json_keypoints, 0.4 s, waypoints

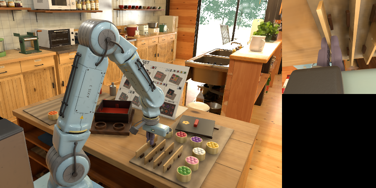R 388 -105 44, -1 0 -100, 1 -100 0, 4. Base. Camera -305 -529 563, 77 53 -36, 57 -82 2
{"arm": {"points": [388.9, -104.8, 164.2, 388.0, -92.8, 44.2, 388.2, -116.9, 44.2]}, "base": [0.0, 0.0, 0.000]}

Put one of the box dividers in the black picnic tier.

{"arm": {"points": [404.1, -75.0, 222.3, 402.2, -63.4, 102.4, 403.4, -83.4, 102.1]}}
